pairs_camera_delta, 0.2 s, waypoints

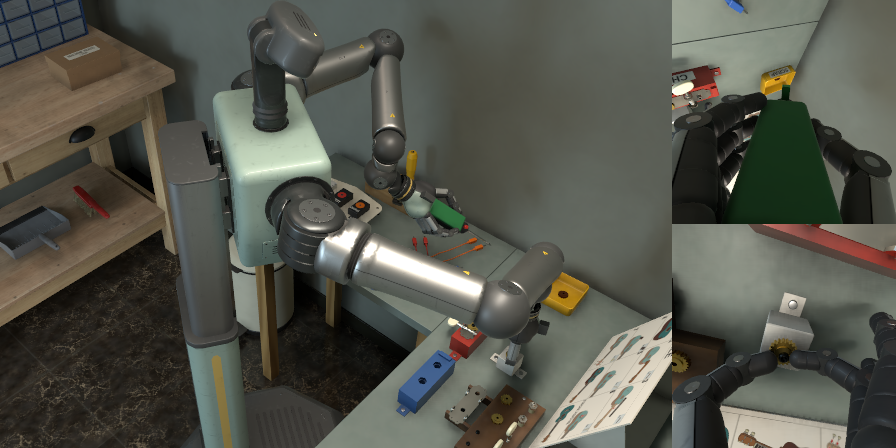R 409 302 1639, -2 75 67, 36 -61 70, 9, tips 0 -15 129, 23 81 144, 0 12 130, -23 82 143. L 286 -8 1737, 78 47 40, 42 -88 21, 36, tips 0 27 144, 23 -24 146, 0 -27 146, -23 -24 146. Base. Camera 1346, 2 -75 -66

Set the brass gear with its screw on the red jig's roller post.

R: position x=+0 y=-6 z=-6 rotation rx=+0.1 ry=+0.0 rz=+0.0 grip=-9 thumb thumb_x=+0 thumb_y=+5 thumb_z=-2 index index_x=+0 index_y=-3 index_z=+2 middle middle_x=+0 middle_y=-9 middle_z=-5 ring ring_x=+0 ring_y=-4 ring_z=+2 | L: position x=+0 y=-1 z=+0 rotation rx=+0.0 ry=+0.0 rz=+0.1 grip=-15 thumb thumb_x=+0 thumb_y=-30 thumb_z=-12 index index_x=+0 index_y=+17 index_z=-5 middle middle_x=+0 middle_y=+20 middle_z=-7 ring ring_x=+0 ring_y=+16 ring_z=-5 | base forward=+0 left=+0 turn_left=+0.0
